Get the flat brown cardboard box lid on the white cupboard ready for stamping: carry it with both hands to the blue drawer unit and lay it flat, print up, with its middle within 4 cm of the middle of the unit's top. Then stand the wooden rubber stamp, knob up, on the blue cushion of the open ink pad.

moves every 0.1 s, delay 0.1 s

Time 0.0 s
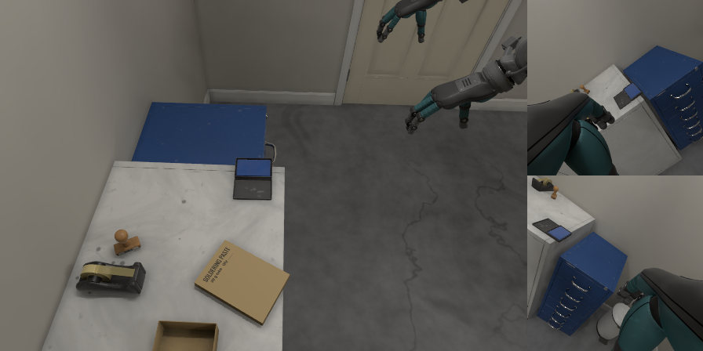C552 R603655497500600500400500506096t515488623i521606624m504606625r487607622e657627581 L597645398499600500600501494096t515512623i521394624m504394625r487393622e684639345

hold
B502500502
B506500506
B513500511
B520500517
B527500523
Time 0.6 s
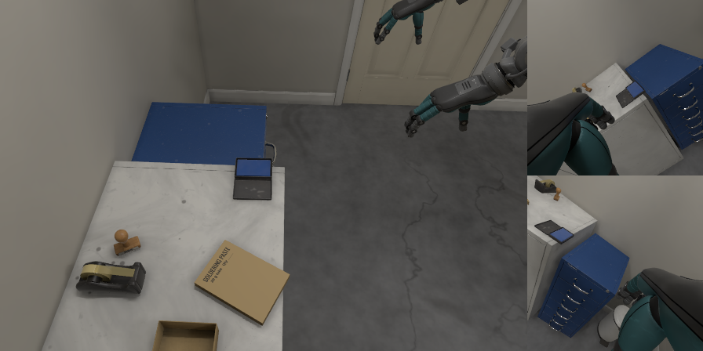C552 R600655494501600500400501504096t515488623i521606624m504606625r487607622e653627579 L596645395499600500600501496096t515512623i521394624m504394625r487393622e684639344

B533500528
B539499533
B545497538
B550496543
B555494547
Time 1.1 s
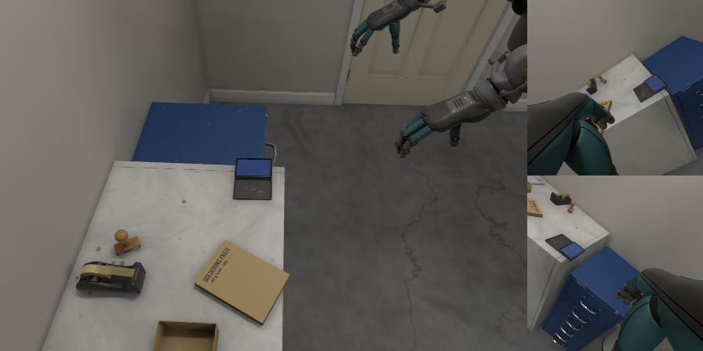C552 R579655480501600500400501492096t515488623i521606624m504606625r487607622e624627571 L587645381499600500600501508096t515512623i521394624m504394625r487393622e681639341

B560492550
B564489553
B567485555
B569482557
B570479559
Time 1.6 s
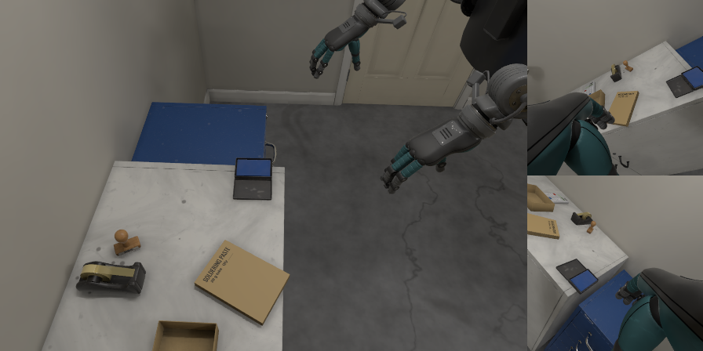C552 R548655456501600500404501473096t515488623i521606624m504606625r487607622e577627555 L574645361499600500596501527096t515512623i521394624m504394625r487393622e675639339

B570476560
B569472560
B567469559
B565467558
B561466556
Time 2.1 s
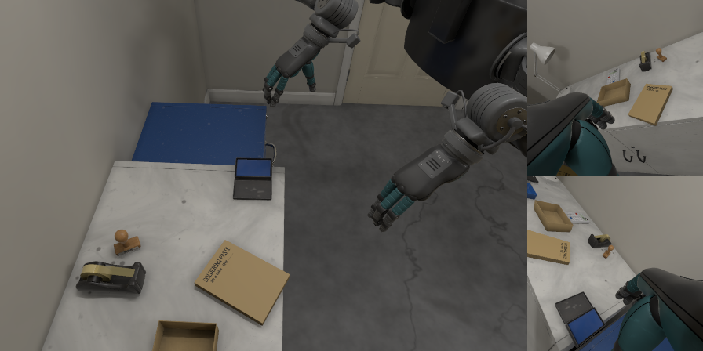C552 R518655430501600500412501453096t515488623i521606624m504606625r487607622e524627532 L564645343499600500588501547096t515512623i521394624m504394625r487393622e667639343

B557465554
B552465552
B547465549
B542466545
B537468540
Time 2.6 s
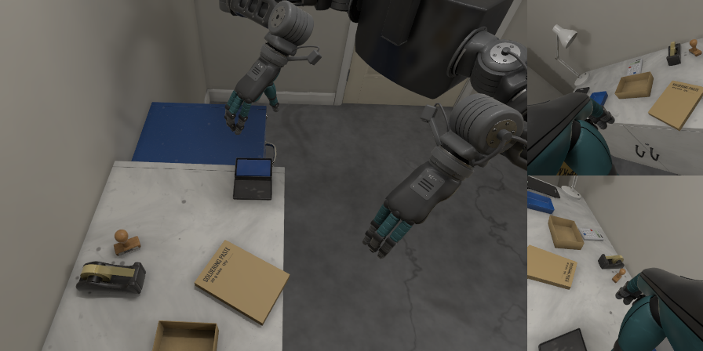C552 R496655410501600500423501437096t515488623i521606624m504606625r487607622e482627509 L559645333499600500577501563096t515512623i521394624m504394625r487393622e659639352

B532471536
B526475531
B521478526
B516482521
B512487515
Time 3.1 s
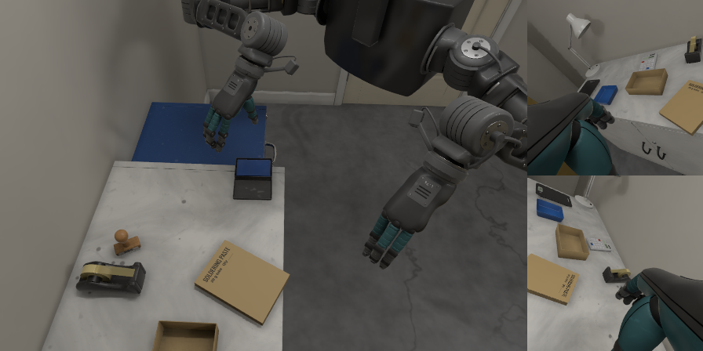C552 R486655398501600500431501428096t515488623i521606624m504606625r487607622e459627495 L557645329499600500569501572096t515512623i521394624m504394625r487393622e654639360

B507493509
hold
hold
hold
hold
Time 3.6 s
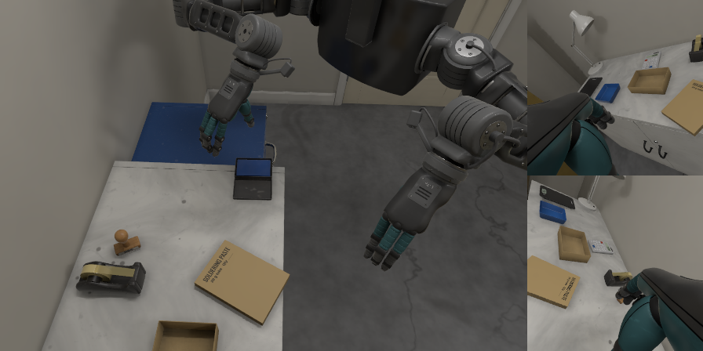C552 R485655396501600500432501426096t515488623i521606624m504606625r487607622e454627491 L557645329499600500568501574096t515512623i521394624m504394625r487393622e653639363

R499501499t500501500i500499500m500499500r500499500 L499501500t500499500i500501500m500501500r500501500
R496508493500499499500t500512501i500488501m500488500r500488500 L494510499500499501500t500489501i500512501m500512500r500512500
R492516486499498499500t500511501i500487501 L487521497501497501500i500513501
R487526477498497498500t500515501i500487501m500488500r500489500 L479533496502495502500t500485501i500513501m500512500r500512500
R483534470498497498500t500504500i500499500m500494500r500494500 L473542495502494503500t500494500i500502500m500501500r500506500
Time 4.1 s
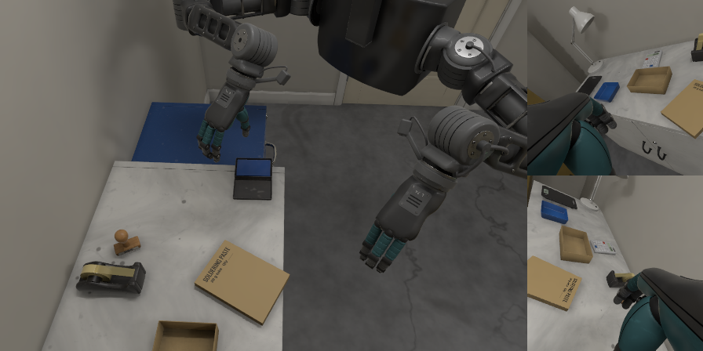C552 R482659392502600499434501425081t515498624i521594625m504596625r488596622e454628490 L553650328498600501566501575082t515502624i521406625m504404625r487404622e652640362

R482539467498497498500t500512501i500494501r500493500 L472547494502493503500t500488501i500506501m500503500r500507500
R483539466497496498500t500504500i500497500m500496500r500496500 L471548494502493503500t500496500i500503500m500505500r500504500
R482538466497496497500m500495500r500496500 L471547494502493503500m500505500r500504500
R481538466497496497500i500499499 L470547494502493503500i500501499m500505500
R481539466497496498500t500507500i500498500 L471547494502493503500t500491500i500503500
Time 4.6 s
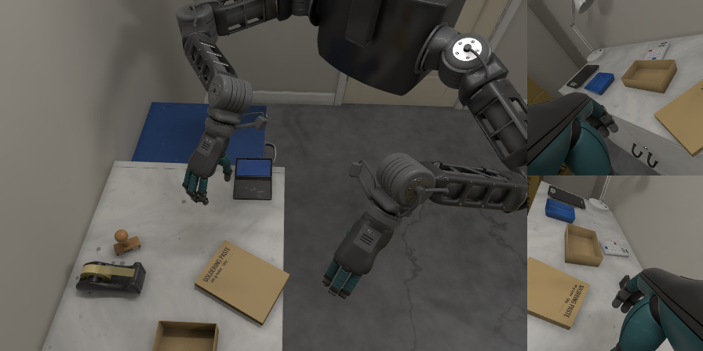C552 R473679375507600496439502421065t515507625i521588626m504588625r488588622e457638484 L538675325493600504556500583066t515493625i521412626m504411625r488412622e643650361

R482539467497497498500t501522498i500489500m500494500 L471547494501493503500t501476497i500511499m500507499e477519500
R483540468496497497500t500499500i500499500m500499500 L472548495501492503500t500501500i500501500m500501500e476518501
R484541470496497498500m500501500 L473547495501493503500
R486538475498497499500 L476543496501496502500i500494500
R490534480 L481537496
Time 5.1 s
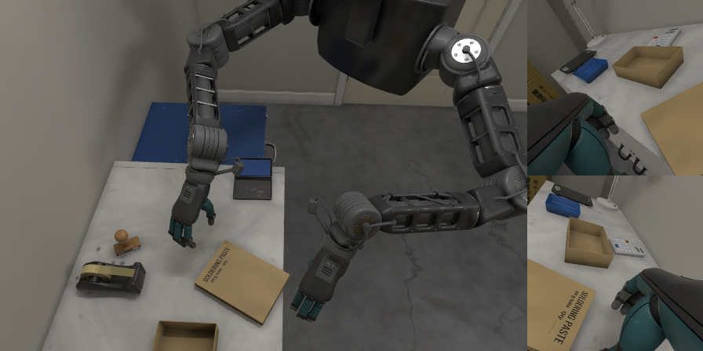C552 R465700358512599493444500417060t515510625i521585626m504586625r488587622e464647475 L522700322487599507545500589060t515489625i521415625m504414625r488413622e630661361

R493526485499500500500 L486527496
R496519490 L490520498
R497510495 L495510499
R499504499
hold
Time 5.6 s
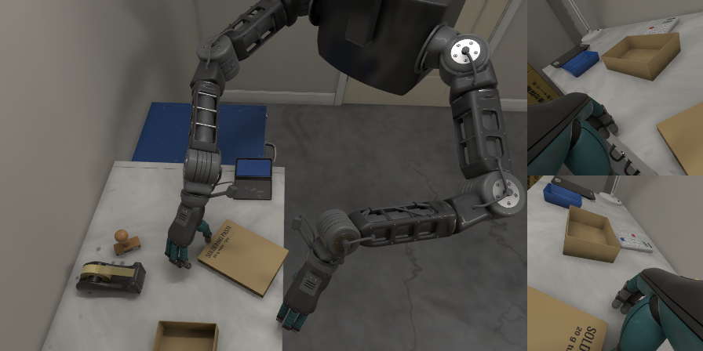C552 R462711352512599492444500417064t515507625i521586625m504587625r488587622e471652468 L517711321487599507545500589064t515492625i521414625m504414625r488413622e623666363

L500500500
hold
R500496501 L499501503500499500500
R500490503 L497502508
R501488510 L494503514
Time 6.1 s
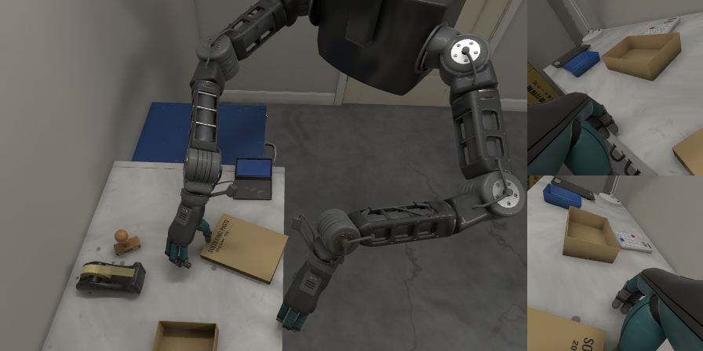C552 R462710353512599492444500417064t515507625i521586625m504587625r488587622e470652468 L517711321487599506544500590064t515492625i521414625m504414625r488413622e623667363

R503492520 L491504519
R505501525 L491505522
R505510524500499500500 L491506523501499500500
R505516516 L492505520
R503519506 L493504516e495502501
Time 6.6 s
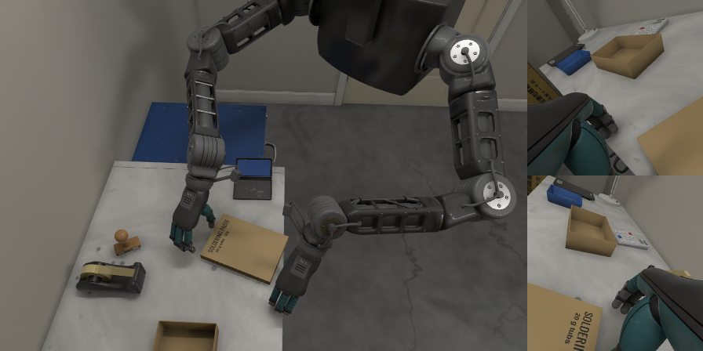C552 R464709363512599492445499417064t515507625i521586625m504587625r488587622e463652477 L512713332487599507543500590064t515492625i521414625m504413625r488413622e621669364

R504515499 L494504513500500500500e495501500
R508514498 L494504509
R511514499t501504500 L495504508
R512514499t503505501 L497504506
R511514499t506506501 L499503504
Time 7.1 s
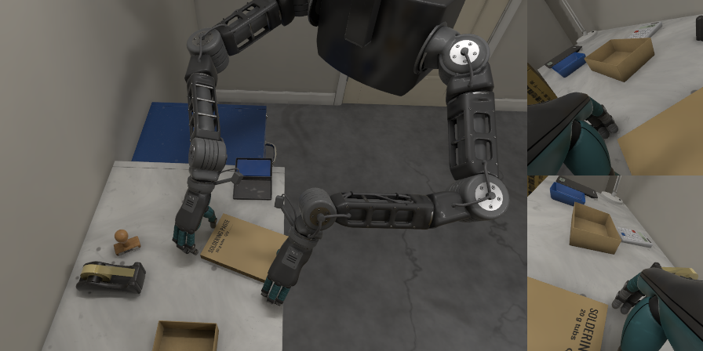C552 R465711362513599493445501416067t510504623i521586625m504587625r488587622e463653477 L508713336486599506543501590064t515492625i521414625m504413625r488413622e618670364

Rt509506501 L501503503
Rt511507502 Lt501501500
Rt513507502
Rt514508502 Lm501501501
R506508502t515508501 L504501502t502501500
R505498503t515509501 L508498500
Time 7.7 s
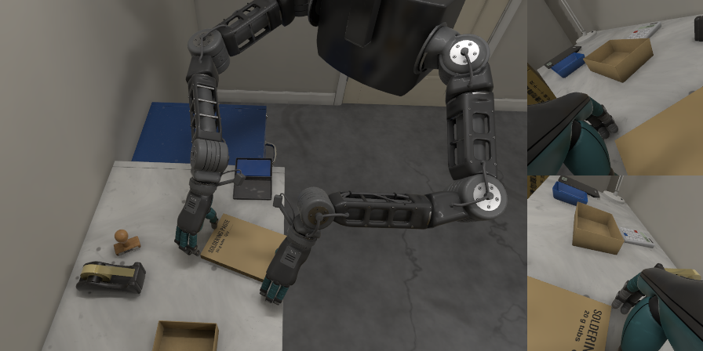C552 R466711361513599494446502416067t509504624i521586625m504587625r488587622e464653476 L507713336486599506543501590064t514493624i521414625m504413625r488413622e617670364

R499493507498498500500t513508500 L514495505501497500500
R488493514498493501500t504503500 L520494516500492500500
R485499516498491501500t494496500 L518495522500491500500m499500500
R491507513499493500500t492494500 L514499520500492499500t499500500
R498509506500495499500t493495500 L509500512500495499500
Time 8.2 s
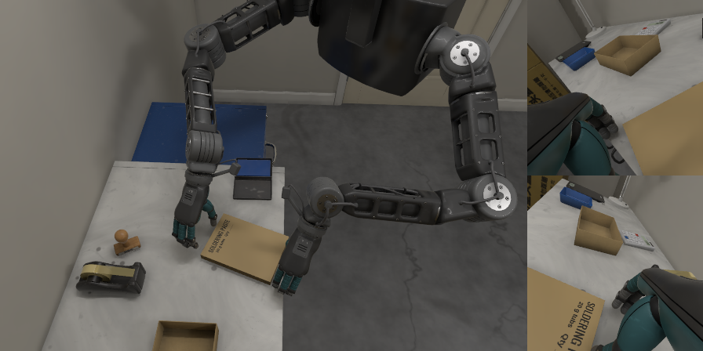C552 R463709366512599493453500412059t523512625i521586625m504587625r488587622e460652482 L515711342485599505535500594065t516493624i521414625m505414626r488413622e622671365

hold
Rt498499500 L501500500
hold
hold
R506507497 L496505501
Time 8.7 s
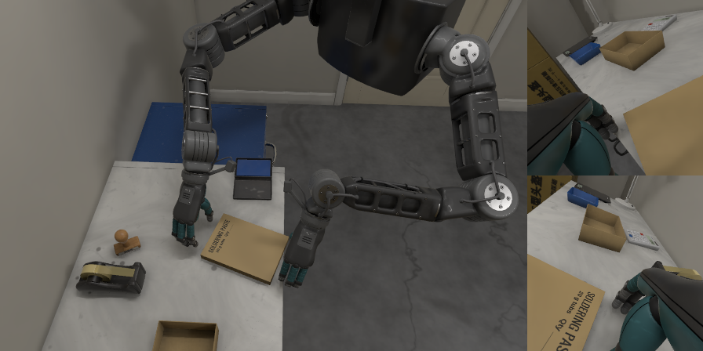C552 R463711368514599494456500410064t515507625i521586625m504587625r488587622e459653484 L517711345486599504531500595065t515493624i521414625m504414626r488413622e623671365

R510512495 L491508502501500500500
R511510496500500501500 L490506504
R508503497 L491502504
R507500497 L493501503m500499500
R505500497 L494501502
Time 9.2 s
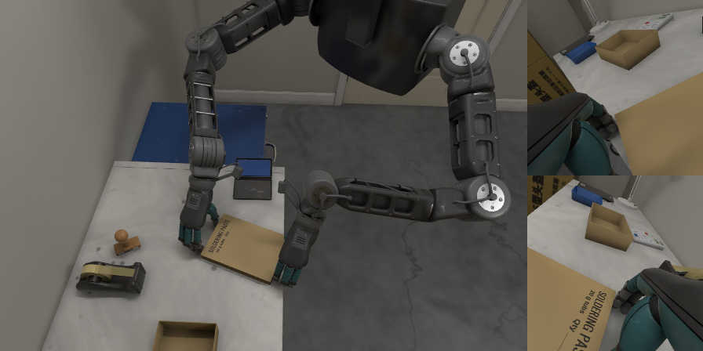C552 R467715366513599494456500410064t515507625i521586625m504587625r488587622e461655482 L513713346486599505531500595065t515493624i521414625m504414626r488413622e620673366

R505500498 Lm501498500
R504500499t503500500 L497501503t503500500
Ri502500500 Lt504500500i502500500
Rt504499500 Lt505500500
R504499499i503500500 L497500502t505500500i503500501
R504494499t505499500 L496494503t506500500m500499500e497495498
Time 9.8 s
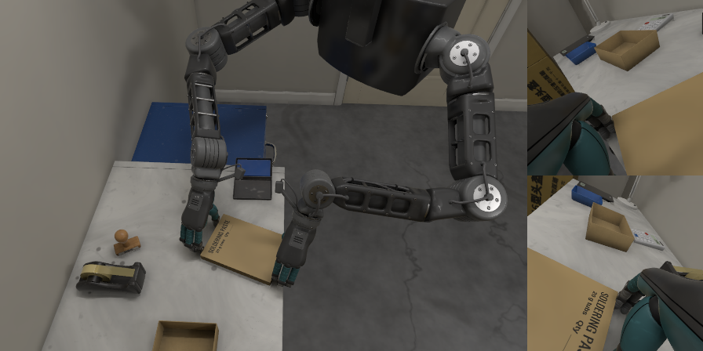C552 R467715366512599494456500410064t513508624i520587625m504587625r488587622e461655481 L513713346486599505530500595065t512493624i520413625m504413625r488413622e619673366

R505487500499500499500e499500501 L495488503500502500500
R506483503499504499500t506499500i503500500e497498504 L493483500500506501500t506500500i503501500
R509484507500509499500 L492483497500510501500t507500501m500501500
R512483510500513500500 L490481493501515501500
R514482512499516500500t507499500i503500500 L487481491501519501500t508500501i503501500
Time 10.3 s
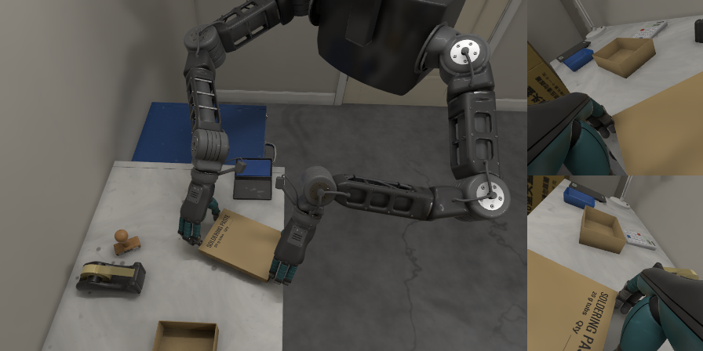C552 R467709368512599493449500414064t513507624i520587625m504587625r488587622e460653483 L511708345487599505537500593065t513493624i520413626m504413625r488413622e618670364

R515481513499518499500 L485480491501520501500
R516480512499519499500t508498500i504499501 L484480493500520501500
R516480511499518499500 L483480494500520501500t509500500i503501500
R517480510499518500500 L483480495501521502500
R518481510500518500500t509498500 L481480498501521502500t510500500i504501500
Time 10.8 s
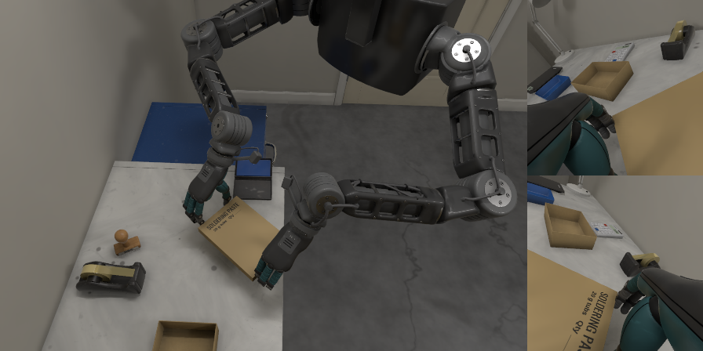C552 R472700376509599489424499435064t513507624i521587626m504587625r488587622e458650485 L506698339490599509565499576065t513493625i521413625m504413625r488413622e617664362

R518481510500518499500 L480481500501520502500
R517481510499518499500t509499501 L478481503501520501500t510500500
R516482510499517499500i504500500 L478483505501520501500
R514487509499515499500t510499501 L479488509501518501500
R511492507500511500500 L482493511501514501500t511500500i503501500
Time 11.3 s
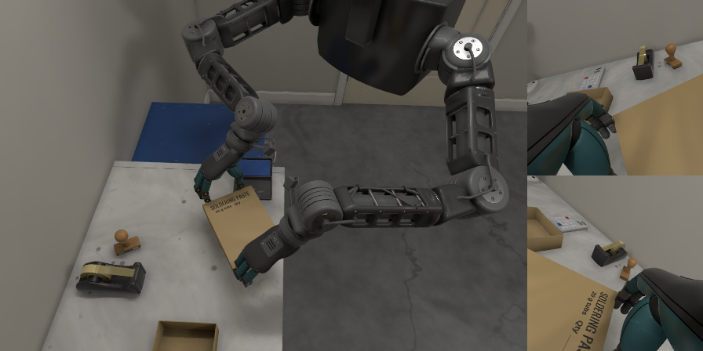C552 R478691383505599486406499465064t514507624i521586626m504587625r488587622e460648481 L498689336494599513587499550065t513493624i521413625m504414625r488413622e609660361

R508496503500506500500t510499500e502495495 L487497511501508501500
Rt504502500i501499500m500499500 L492499509500504501500
Rt502507500i500496500m500498500 Lt512499500
Rt502509500i500495500m500497500
Rt503506500
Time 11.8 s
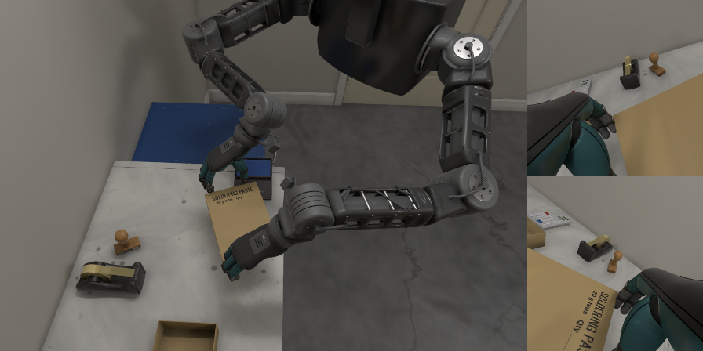C552 R480689386503599486403500476063t512509624i519587625m504586625r488587622e460646480 L494688337495599513592500539065t514494624i521414625m504414625r488413622e605659361

Rt504503500i503495500m500499500 L497499507t511499500 B499501495
Rt505500500i503496500m500501500 B498502485
Rt505499500 Lt511498500i502500501 B497503474
Rt505499501i503497501 B497504464
Rt505498501m500501500 B496505455
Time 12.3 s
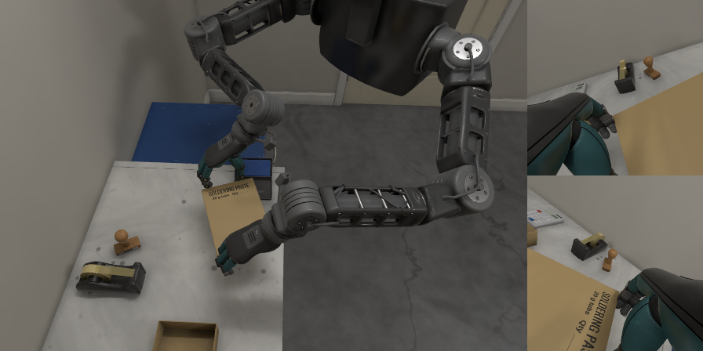C552 R477689390502599486402500480060t510511624i518588625m504585625r488587622e461646484 L489687341495599513594500535065t515494624i522414625m504414625r488413622e601659360

B494506446
Rt505498500i503497500 Li502500500 B493507438
B492507431
Lt510498501 B491507425
B490507421
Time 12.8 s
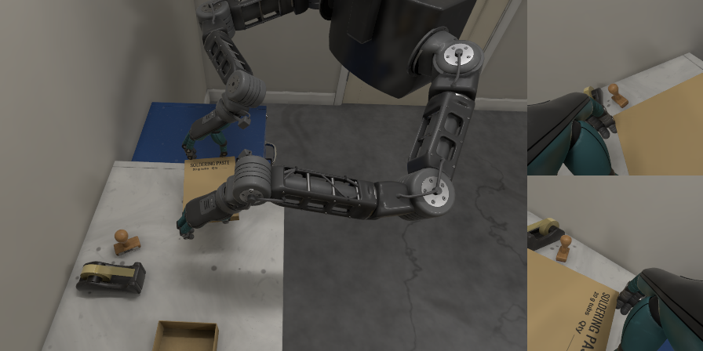C552 R464689413500599486400500500061t510510624i518588625m504586625r488587622e468646509 L466687363498599514599500515065t515494624i522414626m504414625r488413622e579659359

B489507419
R502500496 Lt510497500i501500499 B488507418
Lt503497500i500501500m500501500 B487506418
Lt501492500i500504500m500503500 B488505419
Ri503498500 Lt501487499i500507500m500504499 B488504422
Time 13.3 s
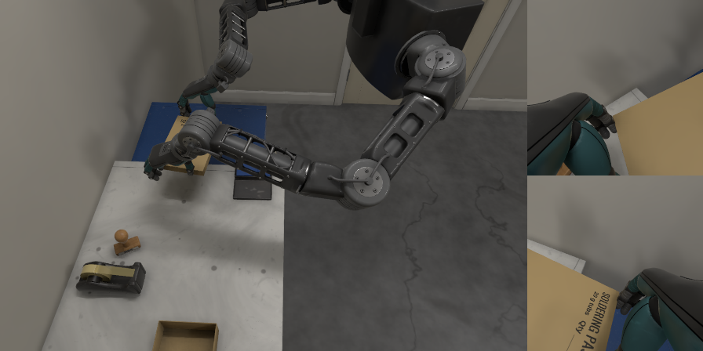C552 R455689452495599487405500530061t510510624i518588625m504586625r488587622e487646542 L442687403503599514599499485064t514493625i521414625m504414625r488413622e549659366

Rm500501500 Lt503490500i501506500m500502500 B489503427
Lt504495500i502503500 B490502433
Lt503501500i502501500m500498500 B491501439
L502500505501501500500t503504500i502500500 B492501447
Lt503504500 B493501457
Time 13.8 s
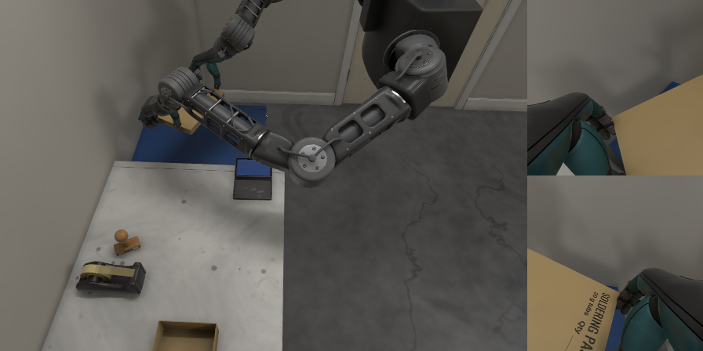C552 R457689488492599488415500553062t510509624i518587625m504586625r488587622e511646568 L432687445506599513592499461054t512485624i519416625m504416625r488413622e525659382

Lt504505500i502499500m500499500 B495500467
B497499477
B499500487
L502499505t504504500i502498500
hold
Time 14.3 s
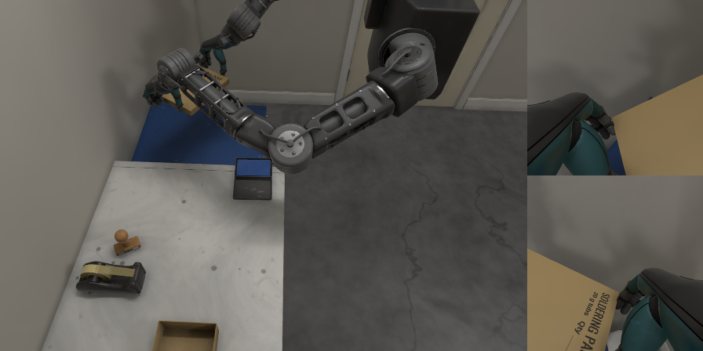C552 R460689505491599489422500562062t510509624i518587625m504586625r488587622e523646577 L431688465508599513587500451057t511487624i519416625m504415625r488413622e517659390

hold
Lt504504501
hold
hold
Lm500499500
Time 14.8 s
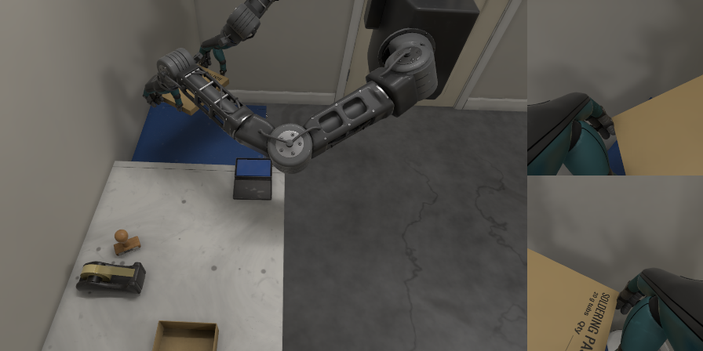C552 R460689504491599489422500562062t510509624i518587625m504586625r488587622e523646577 L431687464508599513587500451059t511489624i518416625m504415625r488413622e517659390

hold
hold
hold
R498511496 L503511504
R498525496 L503525504
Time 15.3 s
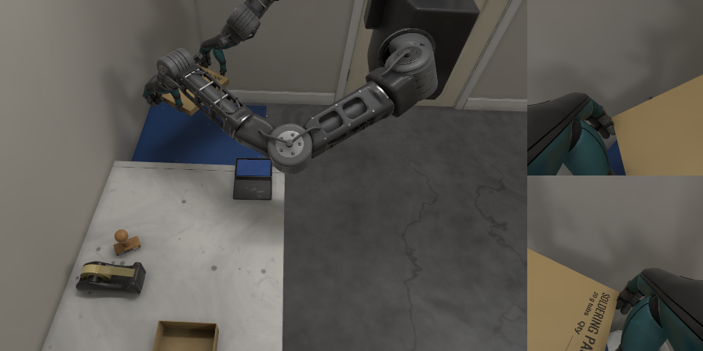C552 R460689504491599489422499562062t510509624i518587625m504586625r488587622e523646577 L431688464507599513587500451059t511489624i518416625m504414625r488413622e517659390

R499541495 L504542503
R499551495 L504552503
R499557495 L504558504
R498558496 L503559504
R498558496e506526491 L503559505
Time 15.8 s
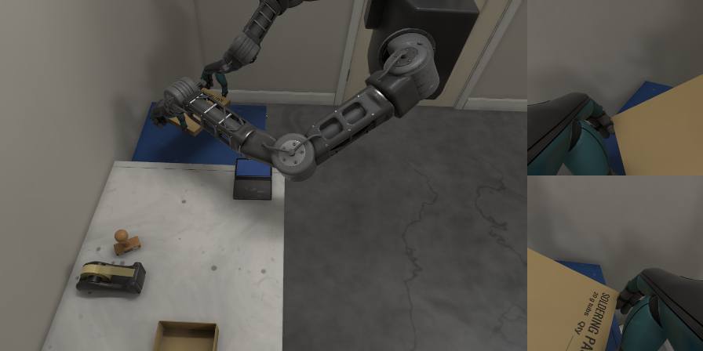C552 R460713503491599489422500562062t510509624i518587625m504586625r488587622e524655575 L431712463508599512587499450060t511489624i518415625m504414625r488413622e520667391

R498556496e507527490 L504557505
R499547496e504518490 L504549505
R499535496e499505490 L503537505
R497522497e498499493 L502524506
R497512497499499501500 L502514506
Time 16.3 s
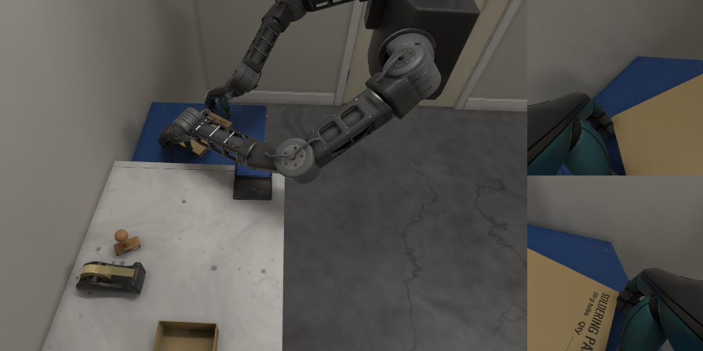C552 R460738503491599489422500562062t510509624i518587625m504586625r488587622e526665571 L431736463508599512587499450060t511489624i518415625m504414625r488413622e523676396

R498505496 L503507505
hold
R499501496
L504502506
Rt505499501i502500501 L503502505i502499500
R502500499t505498501m500501500r500501500 L501502502t504503500i502498500m500499500r500499500
R505500503t505496500i502502500m500503500r500502500 L499501498t504505500i502496500m500497500r500498500
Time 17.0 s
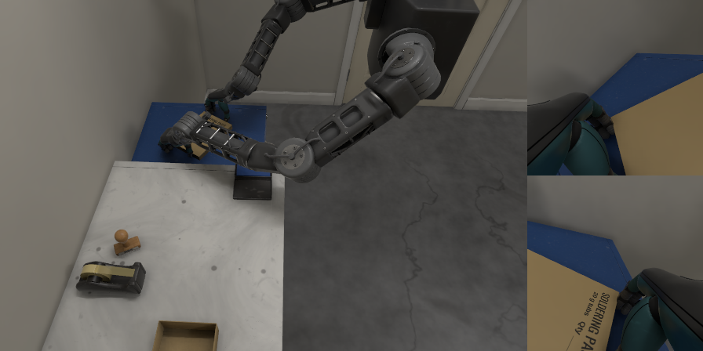C552 R460740503490599489422499562063t510508624i518587625m504586625r488587622e526665570 L430738463507599513587500450061t511490624i518415625m504414625r488413622e523677397

R507499507t504495500i502503500m500504500r500503500 L496500494t503506500i502495501m500496501r500497500
R508495510t503495500i502504500 L493496490i502496501
R506484510i501502500 L494484491t501503500i501498500m499496501
R504472507r500501500 L497470494m499498500r500499500e497488488
R504460505 L498458490m500499500e497483483
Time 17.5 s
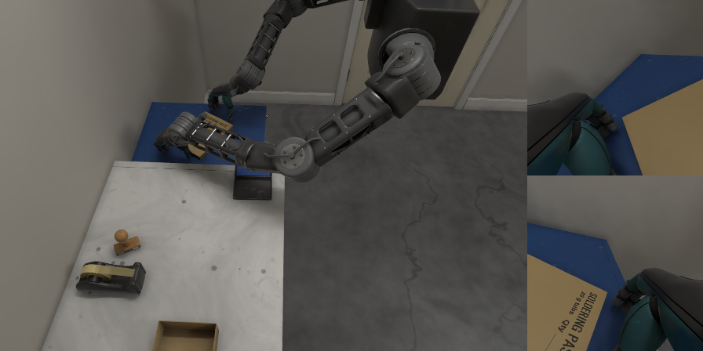C552 R463735507490599488421499562072t515503624i521590625m504590625r488590622e527663575 L428734460508599513586500450072t515496624i521410625m504409626r488410622e522676397

R505454506t500501500 L497452482m500501500e499481480
R505454506 L496450476500499500500
R504461506 L496451473500498501500
R503471504 L497452471499496502500
R503479502 L497454470499495503500
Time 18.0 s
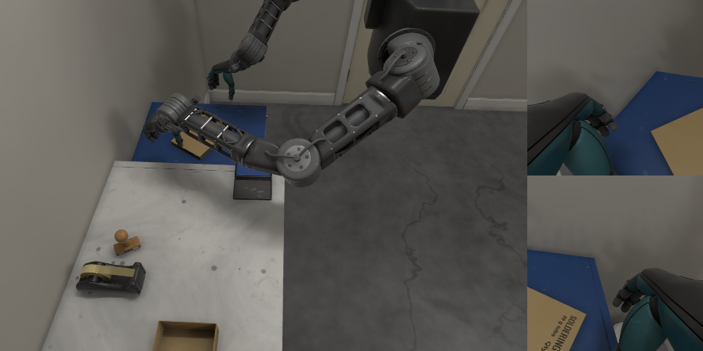C552 R465714510490599488421499562071t515503624i521590625m504590625r487591622e527653583 L427709449506599513587501452072t515497624i521409625m504410626r487409622e522667386

R501489501 L496456466499494503500
L496461462499494503500
R500500500 L495469456499494503500
L495478451499494503500e512486478
L495489447498494503500
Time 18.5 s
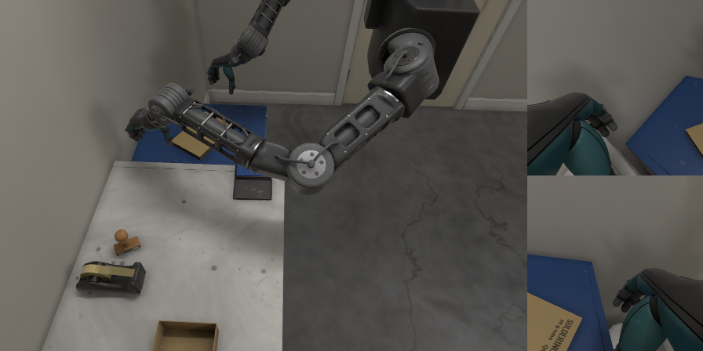C552 R466709511490599488421500562071t515503624i521590625m504590625r487591622e527651584 L424689429499599511592506461072t515497624i521409625m504410626r487409622e526659375

L494497445498494503500
L494502444499493504500
L494503445499493504500
L495504444499494503500
L494503445499494503500
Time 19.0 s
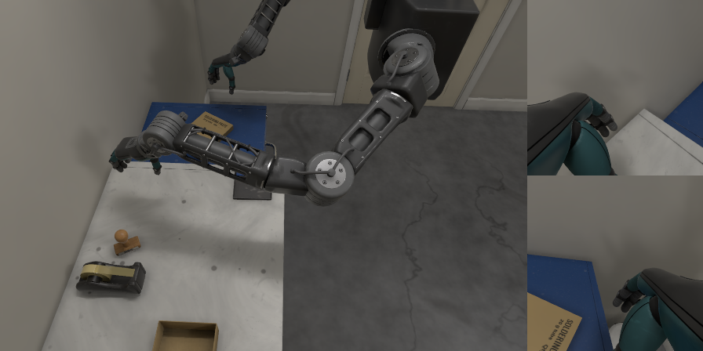C552 R466709511491599488421500562071t515503624i521590625m504590625r487591622e527651584 L421688400491599508595511472072t515497624i521409625m504410626r487409622e534655366

L494503445498494504500
L494503445498494504500
L494504445498494504500e505496495
L495504446499494503500e503495497
L495502455499494503500
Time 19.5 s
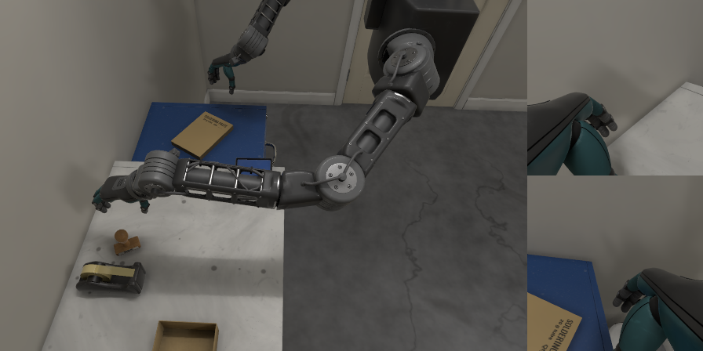C552 R466709511490599488421500562071t515503624i521590625m504590625r487591622e527651584 L418690371484599505597516482072t515497624i521409625m504410626r487409622e538654362

L496502467499496502500
L498501483499498501500
hold
hold
L500500500
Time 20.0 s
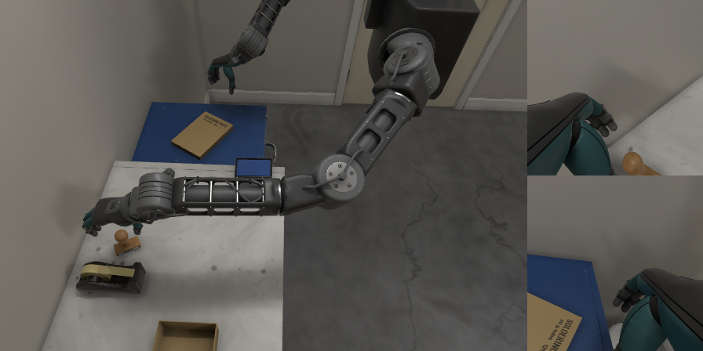C552 R466710511490599489421500562071t515503624i521590625m504590625r487591622e527651584 L417690359482598503597518487072t515497624i521409625m504410626r487409622e538653362

L499501500t500494500i500507500m500506500r500506500
L497507501t500488500i500513500m500512500r500512500
L494513502t500488500i500513500m500512500r500512500
L494520501t500499500i500501500m500500499r500506500
L495523501500500501500t500495500i500503500m500501499r500504500
L498526500t500497500m500503500
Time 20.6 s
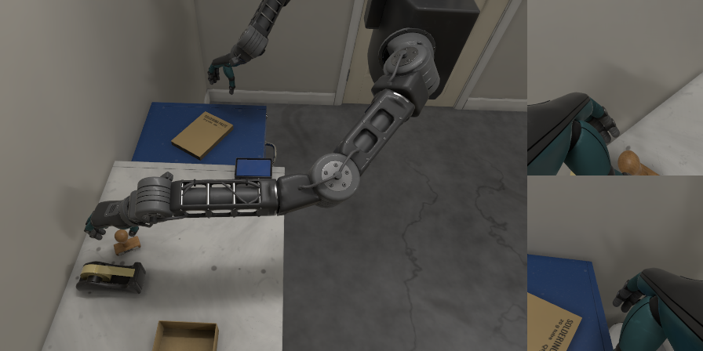C552 R466709511490599489421500562071t515503624i521590625m504590625r487591622e527651584 L415695359482598503597518487050t515486624i521422625m504421626r488421622e535655365

L500526500t500490500i500510500m500511500r500508500
L500520500t500489500i500512500m500512500r500512500
L500514500t500489500i500512500m500512500r500512500
L500506500t500489500i500512500m500512500r500512500
Lt500489500i500511500m500512500r500506500
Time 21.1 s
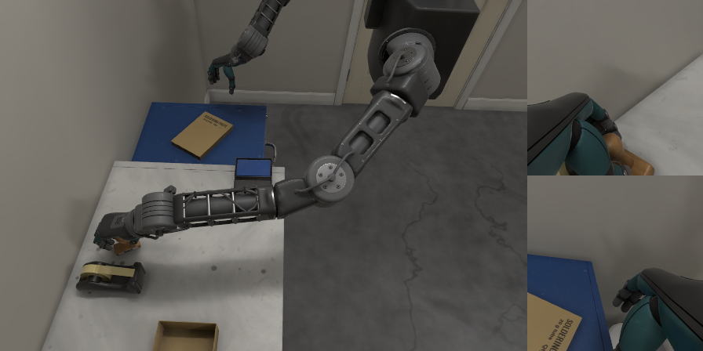C552 R466709511491599489421500562071t515503624i521590625m504590625r487591622e527651584 L414706359481598503597519487029t515476625i521433625m504431625r487433622e535659367

Lt500490500i500505500m500505500r500506500
L500500500t500498500i500503500m500505500r500504500
Lt500497499i500503499m500499500r500506500
Lt501494497i500506498m500501499
L501499501t501489496i500507497m500501498
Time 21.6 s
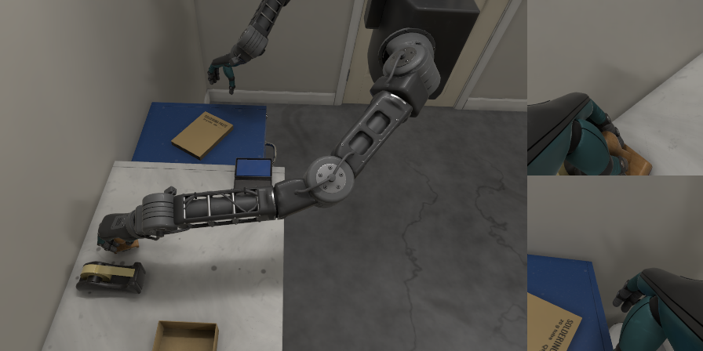C552 R466709511490599489421500562071t515503624i521590625m504590625r487591622e527651584 L414707359481598503597519487011t515468625i521440626m504442625r487442622e535659367

L503492503
L508483506t502489497i499508498m500503500r500502500
L518476514499503500500
L529475523499506500500e531487473
L537483529500507500500i499509497m500502499r500501500e536484472
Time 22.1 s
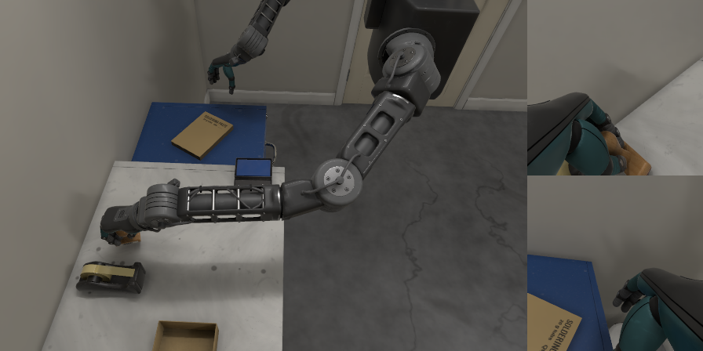C552 R466709511490599488421500562071t515503624i521590625m504590625r487591622e527651584 L418701362481598502597519486008t515465624i521441626m504444625r487446622e540657362

L541494532501508500500
L543499534501508500500
L543500535501508499500
L542500534501508499500
L541500534501507499500
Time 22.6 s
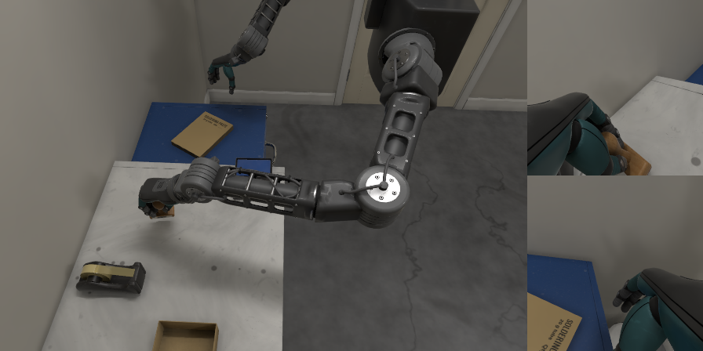C552 R466709511491599488421500562071t515503624i521590625m504590625r487591622e527651584 L439696379481598504594519473008t515466624i520442625m504445624r487447622e558648350

L542500534501507500500
L542500534501508500500
L542500533500508499500
L541500533500508499500
L541500534501507500500
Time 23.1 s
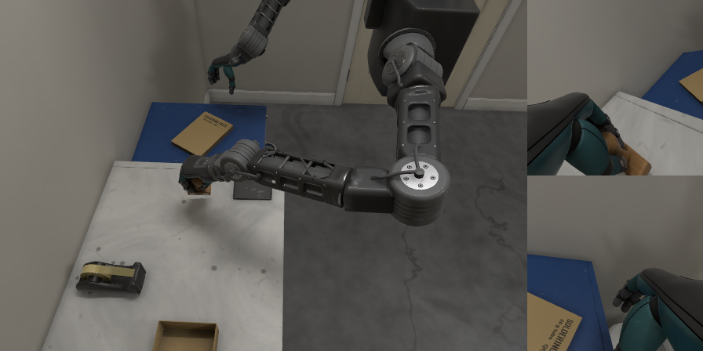C552 R466710511491599488421500562071t515503624i521590625m504590625r487591622e527651584 L461697397482598507590519460008t515466624i520442625m504445624r487447622e570635345

L542500534501507500500
L542502533500508499500
L540504532500508499500
L535508529501506500500
L529511524501504500500
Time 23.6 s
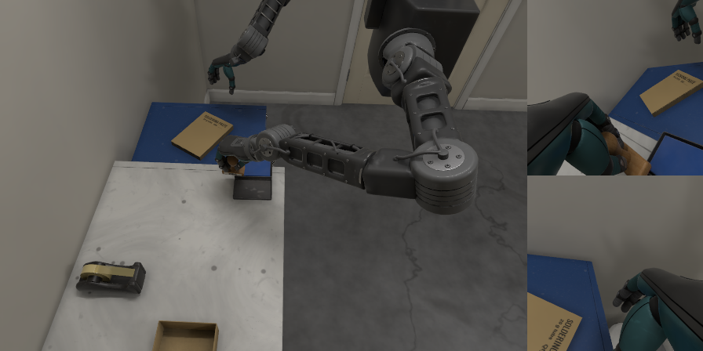C552 R466710511491599488421500562071t515503624i521590625m504590625r487591622e527651584 L483697414483598509584519449008t515466624i520442625m504445624r487447622e577624344

L521511517
L514509511500501499500
L507505505
L502501502
hold
